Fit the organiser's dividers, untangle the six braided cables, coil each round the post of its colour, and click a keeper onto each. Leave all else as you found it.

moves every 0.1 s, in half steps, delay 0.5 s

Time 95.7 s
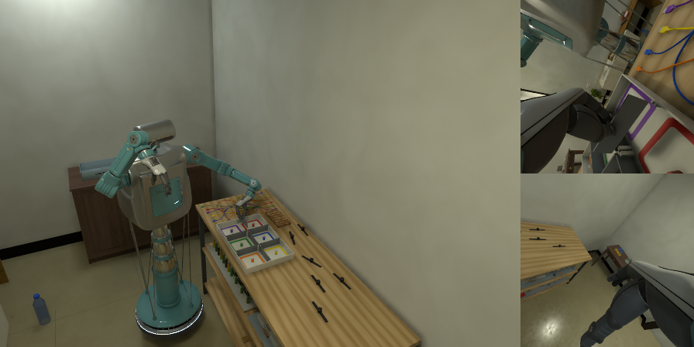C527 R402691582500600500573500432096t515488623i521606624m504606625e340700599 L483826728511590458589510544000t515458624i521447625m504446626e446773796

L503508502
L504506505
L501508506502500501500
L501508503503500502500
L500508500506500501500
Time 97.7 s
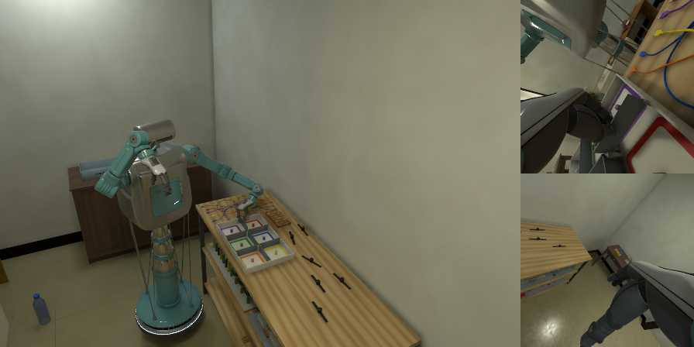C527 R402691582500600500573500432096t515488623i521606624m504606625e340700599 L484833728503593462590514542000t515458624i521447625m504447626e449776790

L500518500
L502512501
hold
L500504500501498498500
hold
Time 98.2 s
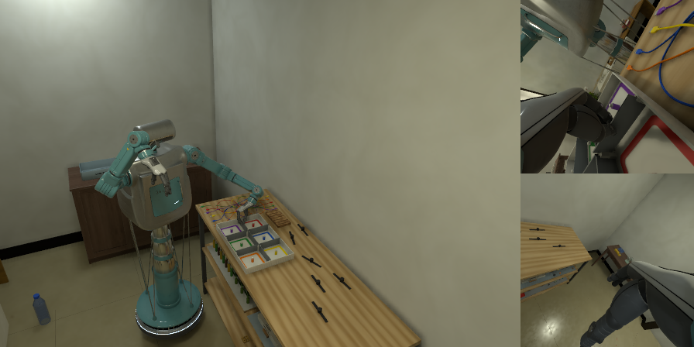C527 R402691582500600500573500432096t515488623i521606624m504606625e340700599 L484838728503593462590514542000t515458624i521447625m504447626e449778788

hold
L502504501500500500500
hold
hold
L500500500
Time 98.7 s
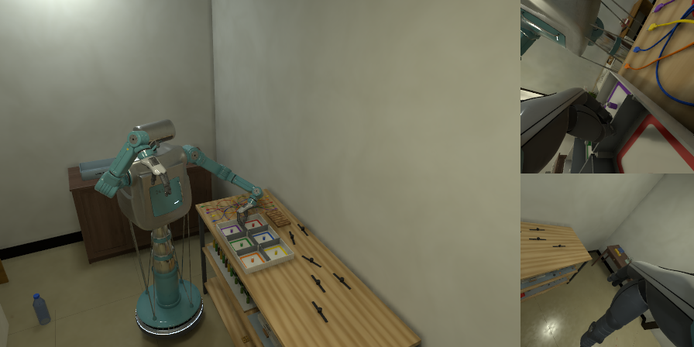C527 R402691582500600500573500432096t515488623i521606624m504606625e340700599 L484839728504593462590513543000t515458624i521447625m504447626e448778788

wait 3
L500500500
hold
hold
Lm501519488
Lt504467483i499521489m501514492
L502502501t501490496i500506497m500504498
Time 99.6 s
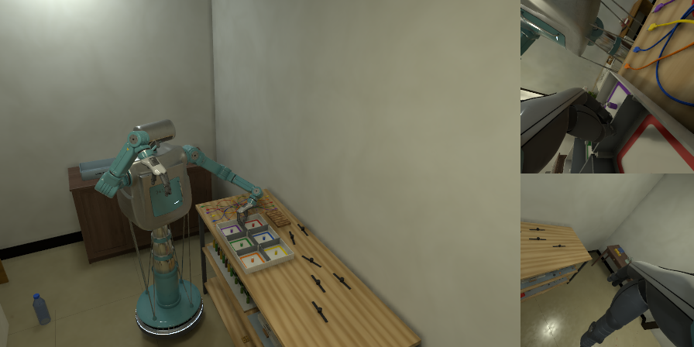C527 R402691582500600500573500432096t515488623i521606624m504606625e340700599 L484839728504593462590513542000t515458624i521447625m504447626e448778788

L502504501t500501500i500499500m499500500
Lt500501500i500499500m499499500
Lt500502500i500499500m500499500
Lt500502500i500498500m500498500
Lt500507499i500494499m500495499
Lt501506500i500493500m500494499
Li500495500m500497499
Li500500501
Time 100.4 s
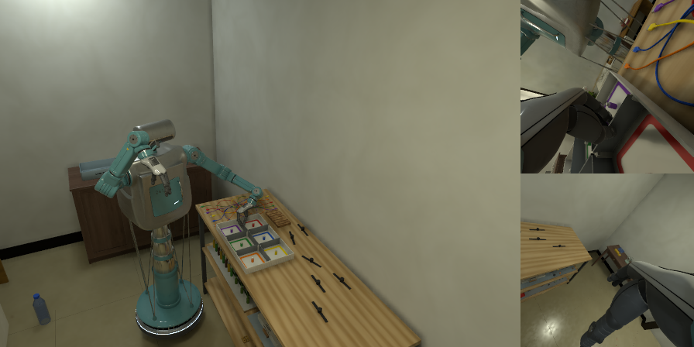C527 R402691582500600500573500432096t515488623i521606624m504606625e340700599 L484839728504593462590513543001t514460624i521444625m504444626e448778788

hold
L500494500
L500486500
L500470500
L500452500
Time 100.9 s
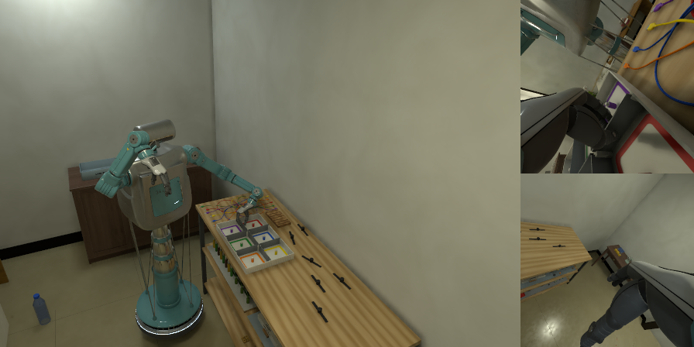C527 R402691582500600500573500432096t515488623i521606624m504606625e340700599 L484840728504593462589513543013t515467624i521438625m504439625e448778788

L500430500
L500418500
L497424501
L497442501
L500468500
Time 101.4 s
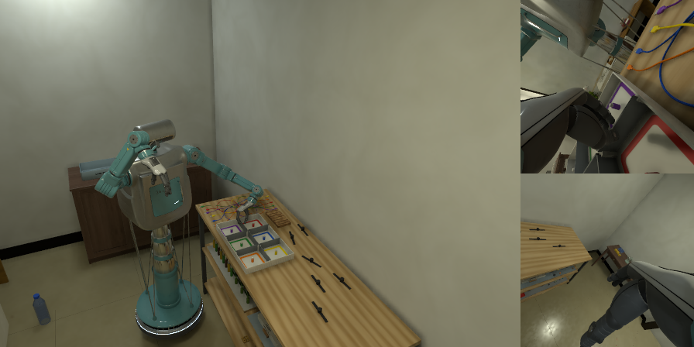C527 R402691582500600500573500432096t515488623i521606624m504606625e340700599 L484835728504593462589513543013t515467624i521439625m504439625e448777789

hold
hold
L500500500
hold
L500500500
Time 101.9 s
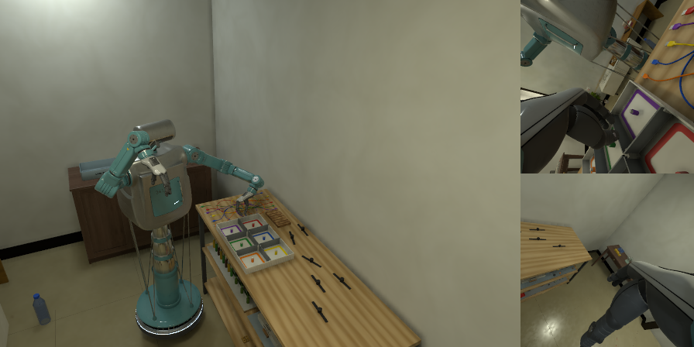C527 R402691582500600500573500432096t515488623i521606624m504606625e340700599 L484818728505593462589513543013t515467624i521439625m504439625e450770795

hold
Lt500502501i500497501m500502500
Lt500512503i500485503m501509494
Lt499528502i497469502m502518474
Lt500537499i495463498m502516459
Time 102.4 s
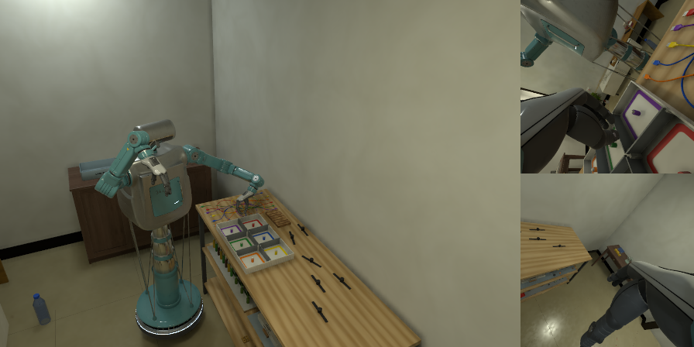C527 R402691582500600500573500432096t515488623i521606624m504606625e340700599 L484817728504593462589513543013t515467624i521439626m504439625e450770795

Lt500533496i495471495m502507463
Lm501499476
hold
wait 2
B500500494
B499499480
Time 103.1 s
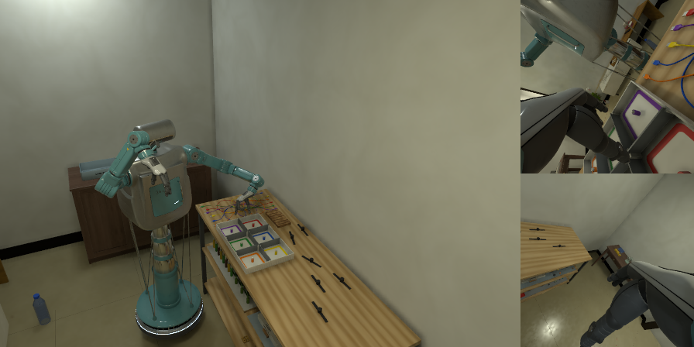C527 R402691582500600500573500432096t515488623i521606624m504606625e340700599 L484817728504593462589513543060t515504625i516400626m506458585e450770795

B499498462
B498497448
B498497441
B498497442
B498498450
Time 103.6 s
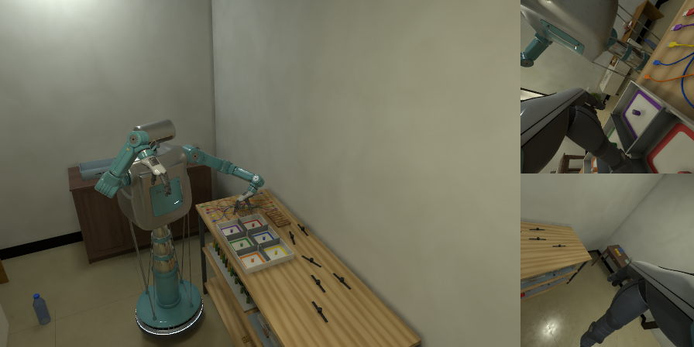C527 R400691582500600500572500431096t515488623i521606624m504606625e337700600 L484817727504593462590513541072t515512623i515394624m507457574e452770793

B498499464
B499499482
hold
hold
hold
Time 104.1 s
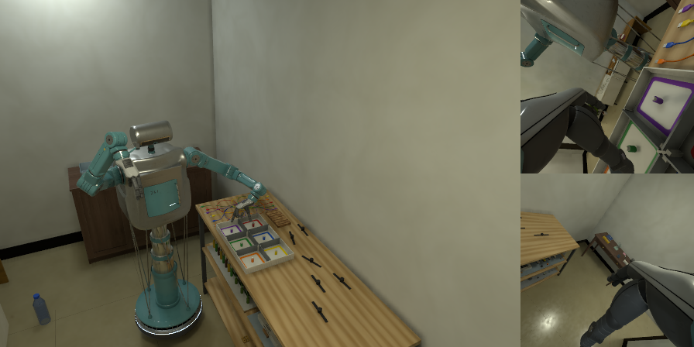C527 R371691575500600500557500418096t515488623i521606624m504606625e312700605 L482817700496593462596513523072t515512623i515394624m507457574e463770771

hold
hold
L504498505504496498500t501496501i500504501
L510494511509492496500t501490502i500510502
L518492520518482494500t500487501i500513501
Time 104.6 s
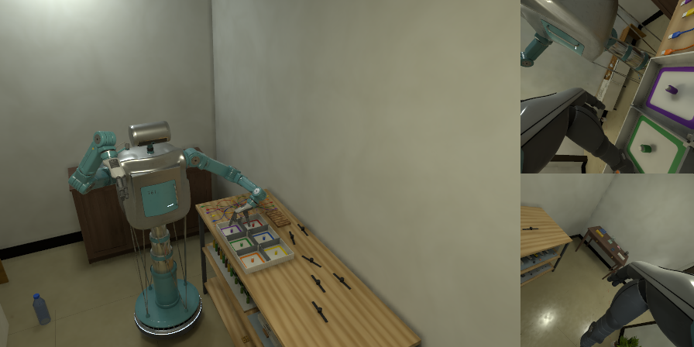C527 R364691574500600500553500415096t515488623i521606624m504606625e308700607 L480817694494593463597513518072t515512623i515394624m507457574e465770768

L527492528524472491500t500488499i500514495
L536494541532462489500t500490494i500512491
L542496550536452487500t500490487i501512483
L545500553539444486500t500489484i501511487
L545506556536440487500t501490488i501510493
